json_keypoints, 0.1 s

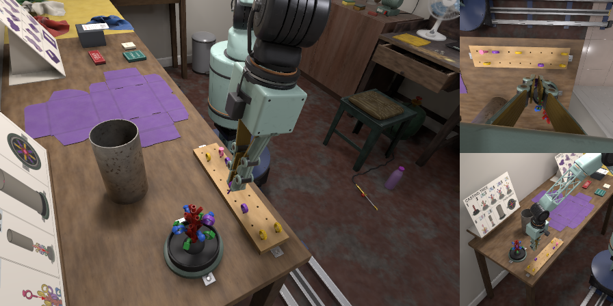R 706 -452 137, -1 -13 -99, 99 -12 0, 7. Base. Camera 1030 -699 579, -61 42 -67, 49 87 8
{"arm": {"points": [707.5, -436.7, 256.2, 692.7, -450.5, 137.2, 719.5, -453.7, 137.3]}, "base": [0.0, 0.0, 0.000]}

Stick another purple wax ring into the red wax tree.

{"arm": {"points": [704.6, -437.1, 259.3, 695.4, -459.8, 141.4, 715.6, -459.2, 141.4]}}
